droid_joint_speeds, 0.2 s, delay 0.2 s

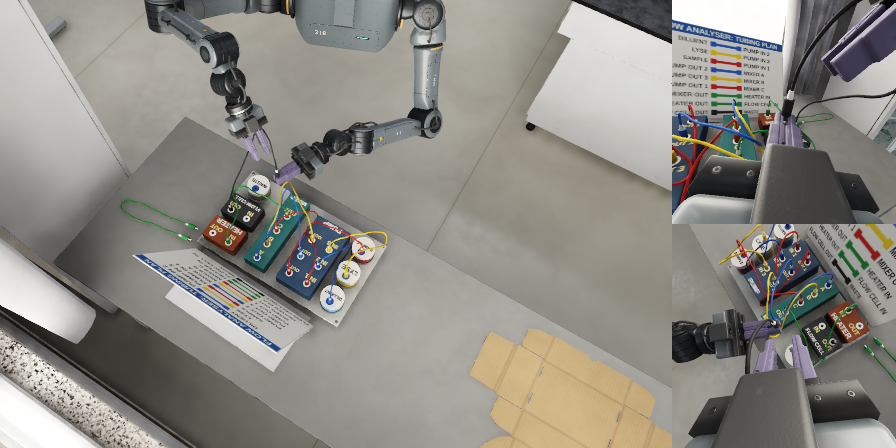R joints 112 48 -88 100 -71 11 105, 581 -169 1010, 41 40 -82, 69 -72 0, 24. L joints 36 13 -46 102 -9 -25 37, 604 -119 924, 69 -72 0, -72 -69 0, 4. Torso joints 216. Base. Camera 1344 83 2249, -42 -2 -91, -13 99 4

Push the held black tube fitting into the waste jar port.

[-0.02, -0.04, -0.06, 0.01, 0.06, -0.05, 0.03, 0.74, -0.01, 0.01, 0.00, 0.00, 0.00, 0.01, -0.01, 1.00, 0.005, 0.000, 0.000, 0.00]
